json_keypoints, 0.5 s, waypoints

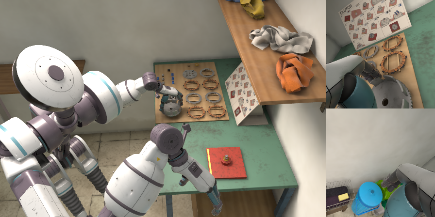R 687 100 458, 0 0 -100, 100 0 0, 119, tips 21 -14 152, 30 130 154, 6 130 155. L 69 667 79, -1 0 -100, -41 -91 0, 114, tips 21 8 153, 34 -127 154, 9 -125 155. Base. Camera 959 -336 1351, -50 52 -69, 75 66 -4
{"right": {"points": [686.6, 99.6, 578.1, 617.1, 100.0, 458.1, 756.1, 100.3, 458.1], "thumb": [21.3, -13.6, 151.9], "index": [29.9, 129.6, 153.6], "middle": [5.8, 130.3, 154.5]}, "left": {"points": [70.3, 667.6, 199.0, 42.1, 606.4, 79.4, 96.9, 728.2, 78.7], "thumb": [21.2, 7.9, 153.2], "index": [34.0, -126.7, 154.3], "middle": [9.0, -125.3, 154.8]}, "base": [0.0, 0.0, 0.000]}

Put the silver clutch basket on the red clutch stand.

{"right": {"points": [686.6, 99.4, 577.9, 617.1, 99.9, 458.0, 756.1, 100.2, 457.9], "thumb": [21.2, -13.5, 151.9]}, "left": {"points": [266.3, 646.0, 226.5, 225.5, 603.1, 106.4, 305.1, 691.5, 106.7], "thumb": [22.3, -18.1, 156.7], "index": [32.9, -112.8, 157.3], "middle": [9.0, -113.7, 155.4]}, "base": [-0.1, 0.2, 0.000]}
